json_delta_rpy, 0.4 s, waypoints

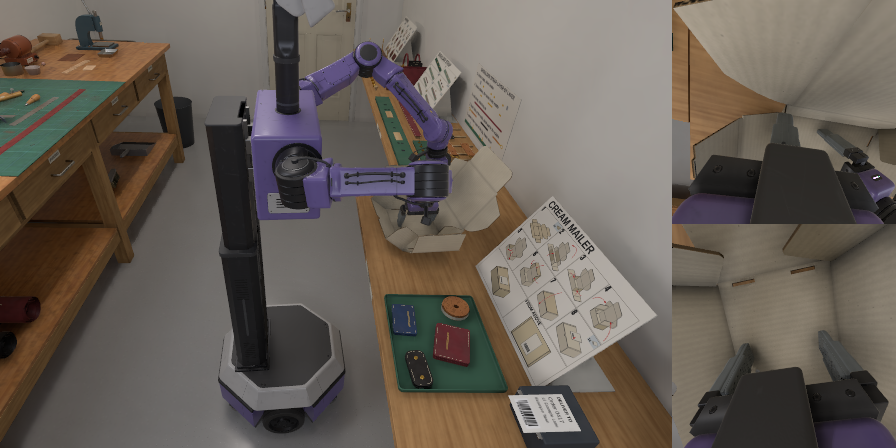R 473 42 19, -1 34 -94, 100 3 0, 94. L 565 147 100, 15 0 -99, 2 -100 1, 0. Base. Camera 44 -1055 841, 11 79 -60, 99 -11 5

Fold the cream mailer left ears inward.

{"right": {"position": {"x": -0.8, "y": -0.7, "z": -12.1}, "rotation": {"roll": -0.4, "pitch": 0.0, "yaw": 0.0}}, "left": {"position": {"x": -35.3, "y": -2.1, "z": -13.0}, "rotation": {"roll": 0.0, "pitch": 1.0, "yaw": 0.0}}}
